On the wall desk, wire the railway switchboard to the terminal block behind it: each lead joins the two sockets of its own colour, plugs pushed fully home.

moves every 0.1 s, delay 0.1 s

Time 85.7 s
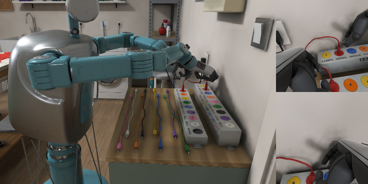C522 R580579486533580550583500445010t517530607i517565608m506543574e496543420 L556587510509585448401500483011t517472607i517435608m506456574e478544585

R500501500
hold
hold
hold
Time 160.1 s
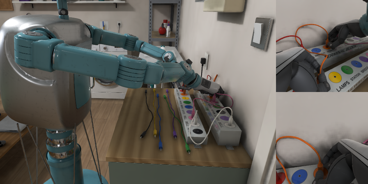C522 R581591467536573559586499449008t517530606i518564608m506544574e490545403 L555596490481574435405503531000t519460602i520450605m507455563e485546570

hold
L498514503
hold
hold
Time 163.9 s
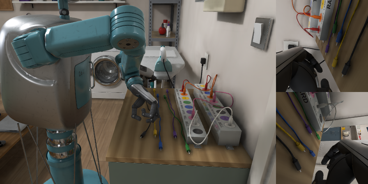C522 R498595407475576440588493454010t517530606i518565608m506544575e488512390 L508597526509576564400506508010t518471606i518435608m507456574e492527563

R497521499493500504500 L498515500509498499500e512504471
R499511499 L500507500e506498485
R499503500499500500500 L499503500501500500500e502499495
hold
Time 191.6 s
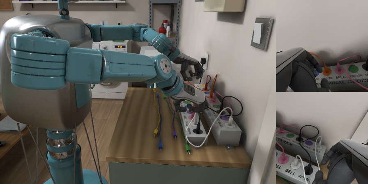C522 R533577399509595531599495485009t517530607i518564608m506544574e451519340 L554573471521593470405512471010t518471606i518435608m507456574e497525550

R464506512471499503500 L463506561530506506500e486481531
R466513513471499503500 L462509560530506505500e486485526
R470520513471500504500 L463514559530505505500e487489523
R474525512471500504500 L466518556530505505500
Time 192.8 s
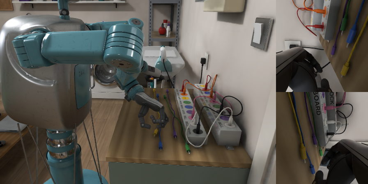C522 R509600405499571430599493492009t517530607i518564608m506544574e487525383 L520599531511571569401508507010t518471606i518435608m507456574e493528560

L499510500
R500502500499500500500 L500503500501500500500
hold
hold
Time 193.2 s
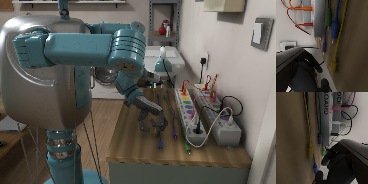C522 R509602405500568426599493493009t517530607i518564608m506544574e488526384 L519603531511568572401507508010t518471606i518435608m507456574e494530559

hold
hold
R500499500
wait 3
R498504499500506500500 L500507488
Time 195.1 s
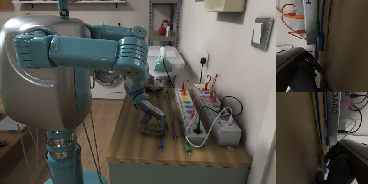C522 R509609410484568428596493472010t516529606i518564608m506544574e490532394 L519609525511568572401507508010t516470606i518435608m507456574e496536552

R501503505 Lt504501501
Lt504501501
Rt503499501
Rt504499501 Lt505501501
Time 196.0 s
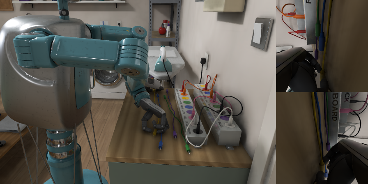C522 R510609414484568428596493472007t516531606i518562608m506544574e491533397 L519609525511568572401507508007t516469606i518438608m507456574e496536552

Rt502503500i501495500 Li500505500
Ri501495500 Li500505500
Rt501503500i500494500 Li500505500
Rt501498500i500499499 Li500502499
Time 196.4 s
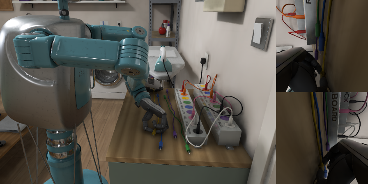C522 R511609414484568428596493472003t517534606i518559608m506544574e491533398 L519609525511568572401507508002t516467606i518442608m507456574e496536552

Rt501502499i501496498m500500499 Lt502497498i501504497m500500497
Rt501505497i501493496m500500497 Lt501494497i501506496
Rt502507497i502491496 Lm500500497
Rm500500497 Lt501494498i501508497m500500497
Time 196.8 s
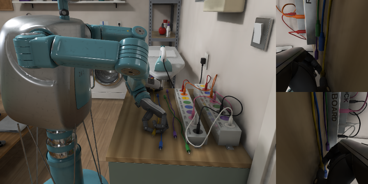C522 R511609414484568428596493472001t517535606i518558608m506544573e491533398 L519609525511568572401507508001t517466606i518442608m507456572e496536552

Rm500500497 Lm500500497
Rm500500497 Lm500500497
Rm500500497
R500500502 L500498499i502508496m500500497
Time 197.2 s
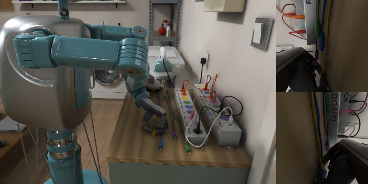C522 R511609413484568428596493472001t517535606i519558608m506544569e491533398 L519609525511568572401508508001t517466606i518443608m507456568e496536552

R500495504m500500497 L500494496e502492497
R503487511501500500500 L502485491t501495497i501506496m500500497
R506479517502500500500t500505498i500494497m500500497 L504477486498500500500t501497498i500504497m500500497
R510474523508499498500t500503499i500496498m500500497 L510471484492498499500t501498499i500503498m500499498
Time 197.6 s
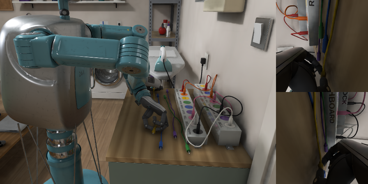C522 R511606416484568429596493472001t518534606i519557608m506544566e491531399 L520606523511568572401507508001t517466606i519443608m507456566e497533551

R513471527515498497500m500501498 L517467484485497498500
R517470531520498496500m500501500 L524464486480496497500m500500501
R520469534523498496500 L530464487476495496500e489480523
R523469536526498495500 L535464489473495496500e486483526
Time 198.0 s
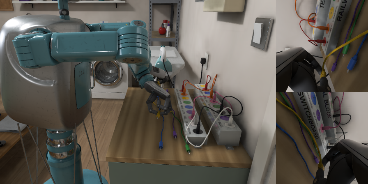C522 R517595428489581443596495473002t518534606i519557608m506544564e491523398 L526593516510581558401511502002t518466606i519443608m507455564e495526555

R525469537529497495500 L539463490471495496500i501504498e485488525
R527469539531497494500t501504498i501495498 L543464492470494495500t500496498i501505497e486494523
R529470541531497494500t501505497i501495497m500500499 L546466493469494495500m500499499e488497519
R531473542531497494500t501506497i501494497 L548468494468494495500t500495497i501506496
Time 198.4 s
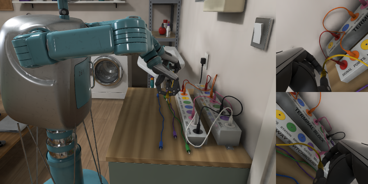C522 R528582445497598480597498475002t518534606i519557608m506545564e489518391 L543578510512597521402514488001t518466606i519443608m507456565e490520565

R533475542532497494500i501493496 L550471495468494495500t500494497m500499498
R534481542531497494500t500507497m500500499 L551477496469494495500i501507496
R534489542530497494500t500508496i501492496 L552485497470494495500
R532504539528498494500 L549500497472494495500e505517494
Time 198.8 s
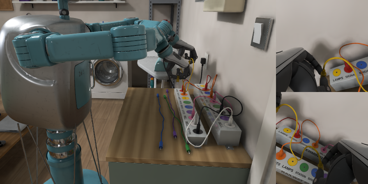C522 R542571465505597525598500479002t518534606i518557608m506545563e489522389 L564565505518596477404511473002t517466606i518443608m507455563e488522569

R529519532526498495500 L542516498475494495500e506522492
R520533521522498495500 L528531498478495496500e502528496
R510541510519499496500 L514541499482496497500e498531500
R502541503513499497500 L505541500488498498500
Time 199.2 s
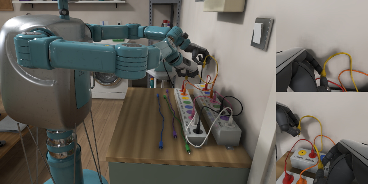C522 R554576480511580559599500483002t517534606i518557608m506545563e489536391 L582569503526579445407504463002t517466606i518443608m507455563e490531567

R500536501507499498500 L501535500494499499500i501506497
R500528501t501505498i501494497 L500527500497499499500t500497498i501504498
R500521500t501503499i501496498 L499520499m500501501
R499512500m500500501 L499512499t500498499
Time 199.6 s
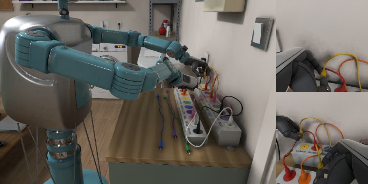C522 R555590482512572569599499484002t517534606i518557608m506545563e487549390 L584583503529571436408501460002t517466606i518443608m507455563e488541566

R499506500t500504498 L500506500t501497499m500501502
R500502500m500500502 L500502500
hold
hold
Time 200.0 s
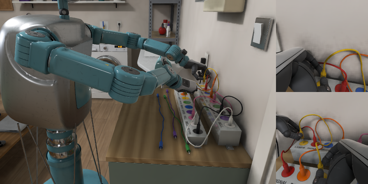C522 R555594482512572569599499484002t518534607i519557608m506545564e486551391 L583586503529571436408501460001t518466606i519443608m507456564e488543566

hold
R500501501 L500502500
R500503501499501500500 L501504500
R500504500 L501505500
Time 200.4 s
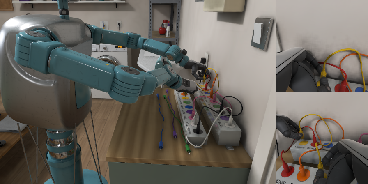C522 R555594482512572569599499484002t518534607i519557608m506545565e486551391 L583586503529571436408501460002t518466606i519443608m507456565e488543566

R500504500 L500504500
R500504500 L500504500
R500504500 L500504501
L500503501
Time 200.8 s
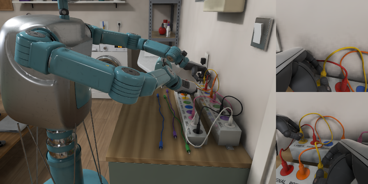C522 R555596482513572568599499483002t518534607i519557608m506545565e486552392 L584588502529571436408501460002t518466606i519443608m507456565e488544565

hold
hold
hold
hold
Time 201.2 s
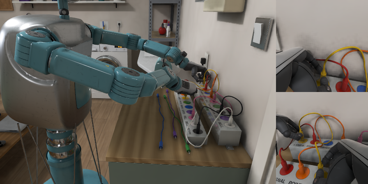C522 R555596482513572568599499483002t518534606i519557608m506545565e486552392 L584589503529571436408501460002t518466606i519443608m507456565e488544565

L500501499
hold
L500501500
hold
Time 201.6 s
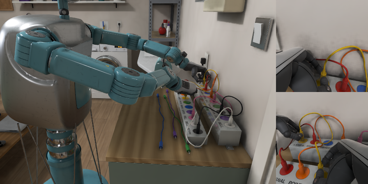C522 R555596482513572568599499483002t518534606i519557608m506545565e486552392 L584589503529571436408501460002t518466606i519443608m507456565e488545565

hold
R500501500 L500501500
R500502500t501507497i501494496m500500501 L499502500t500494497i501507497m500500501
R499503500t501511495i502490494 L499503500t501490495i502510495
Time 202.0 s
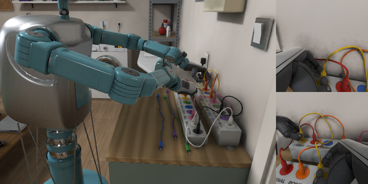C522 R555596482513572568599498483002t518534606i519557608m506545565e486552392 L584589503529571436408501460002t518466606i519443608m507456565e488545565

R499503500t501514493i502487492m500500499 L500503500t501487493i502513493m500500499
R500504500t502516491i503485491m500500498 L500504499t502484491i503515490
R500505500t502518490i502483489 L500505499t502482490i502517489m500499498
R500506501t502520488i502481487 L500506499t502480488i502519486
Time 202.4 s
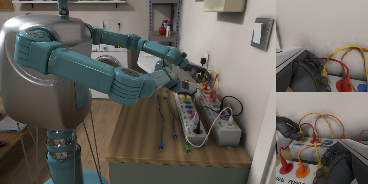C522 R555597482513572568599498483001t518535606i521557608m506545565e486553392 L583590503529571436408501460001t518466606i521444608m507456564e488545565

R500507501t503522486i504479485m500500499 L500506499t503477485i504521484
R500506501t503524483i505477482 L499505499t503475483i505523482m500500499
R499506500 L500506499
L500506499
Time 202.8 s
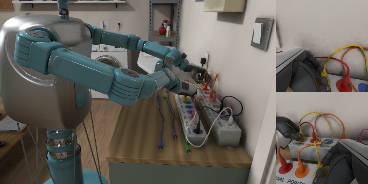C522 R555598482513572568599498483002t518534607i519557608m506545563e486553392 L583591503529571436408502460001t518466606i519443608m507455563e488546565

hold
hold
L500506500
R500506501
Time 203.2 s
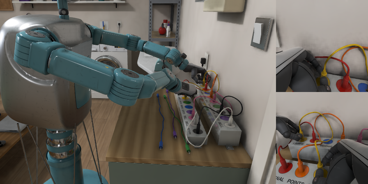C522 R555598481513572568599498483001t519535607i519557608m506545563e486553392 L583591503529571436408502460001t518466606i519443608m507455563e488546565

R499507501 L501507501
R498508500 L501508501
R498509499 L500509501
R499510499 L500509501
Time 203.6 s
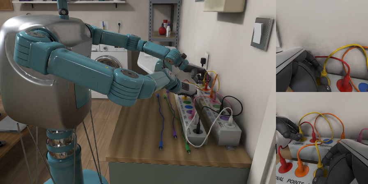C522 R555598481513572568599498483001t519535607i519557608m506545563e485554392 L584591503529571436408502460001t518465606i519443609m507455563e488546565

R499512500 L500509502
R499510501 L499509502
hold
R499510501499500502500
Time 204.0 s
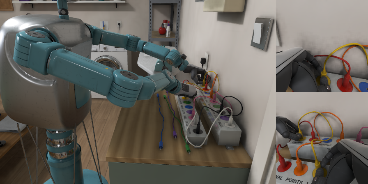C522 R555599481513572568599498483000t519535606i519556608m506545563e485554392 L584592503530571436408502460001t518465606i519443609m507455563e488547565

hold
hold
R498509500
hold
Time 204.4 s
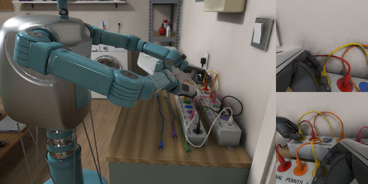C522 R555599481513572568599498483000t519535606i519556608m506545563e485554392 L584592503530571436408502460001t518465606i519443609m507455563e488547565

R498510499
Rt501523483i505480487
R501504502t502519488i504483489
R501504502t498499503i499502504m500499511
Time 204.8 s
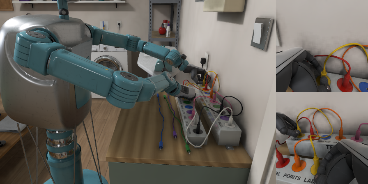C522 R554601480512573568599499483000t519540603i520550604m506545563e485555391 L584592503529571436408502460001t518465606i519443609m507455563e488547565

R500504503t499501501i500500502
Rt499503500i500499501m500499508
Ri500498500m500500501
Rt500505498i500497499m500500498
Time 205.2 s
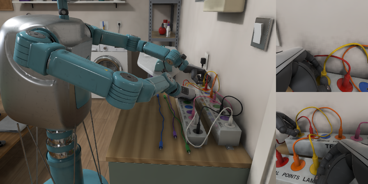C522 R554602479513572568599499483000t518539606i520550606m507543571e485556391 L584592503530571436408502460001t518465606i519443609m507455563e488547565

Lt502481489i504519487
R500501503t500502499i500501501m500501500 L499506501t501493497i501507496
R500500502t499496500i499508501m500500502 L499503500t500501500i500499500
Rt499492502i498512502 L500502500t499502500e502496500
R501499502t499492501i498513502m500500502 L500501500t499503500i500498500
R501493504t499493501i498511503m500500502 Lt500503500i500497500
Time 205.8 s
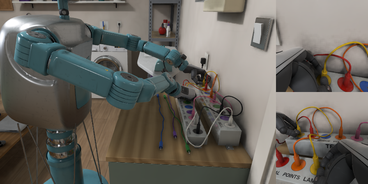C522 R554602480512572568599499483000t518535606i519558607m507543573e485556391 L583593503529571436408501460003t518466606i519442609m507455563e488546565

R502486506t500495501i500504501 Lt500504500i500494500m500501502
R503482507t500498500i500500501 Lt500502500i499495499m500501506
R503484506t501500500i500498500 Li499497499m500502507
R502490503t500501499 Lm500501507
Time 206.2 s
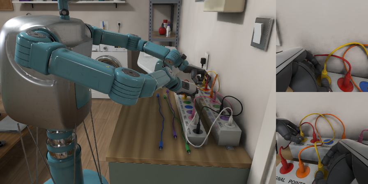C522 R555595482512573568599499483009t518530607i518564609m507543574e486552392 L583592503529571436408501460008t518470606i518436608m507456568e488545565

Ri500499499 Lm499500506
hold
hold
Rt500504500i501495500 Li500501500m500500501
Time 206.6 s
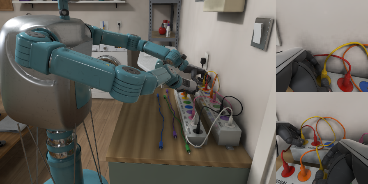C522 R555594483512573568599499483007t518531606i518563608m507543574e487551392 L583592503529571436408501460008t518470606i518436608m506457573e488545565

R500501500 Lm500500501
hold
R500501501t500503500i500495500
Ri500495500
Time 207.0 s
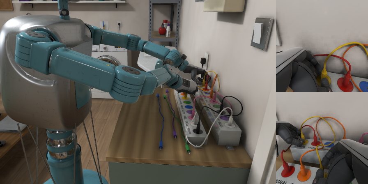C522 R555594483512573568599499483002t518534606i519558608m507543574e487551392 L583592503529571436408501460008t518470606i518437608m506457574e488545565

R500501500t500499500i500497500
Rt501506496i502492495m500500498
Rt502516489i504485488m500500497
Rt502519488i504484487
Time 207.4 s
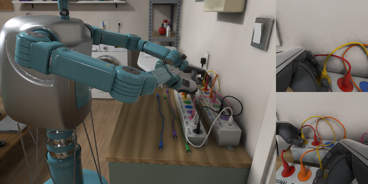C522 R555595483512573568599499483001t518534606i519556608m507543574e487551393 L583592503529571436408501460008t518470606i518437608m506457574e488545565

Rt501514491i502487491m500500497
Rt500512494i502489494m500500497
Rm500500497
Rt500508497i500493497m500500497
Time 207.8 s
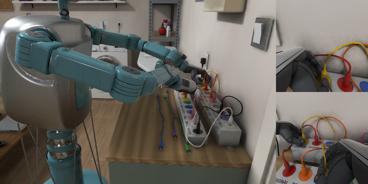C522 R555595483512572568599499483000t518540603i521550604m507543570e487551393 L583592503529571436408501460008t518470606i518437608m506457574e488545565

Rt501511494i500491495m500500497
Rt499496503i497502503m500500506
R500502497i499498501
R500503496t501503499i500497499m500500506
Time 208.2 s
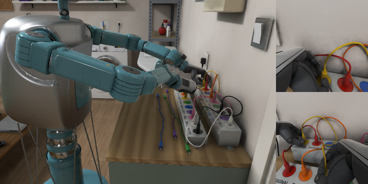C522 R555594483512572568599499483000t518538606i519550607m507543572e487551393 L583592503529571436408501460008t518470606i518437608m506457574e488545565

R499505497t502514492i503489492m500501499
Rt503524484i504482485m500500497
R500505497t503524483i505481484m500500497
Rm500500497
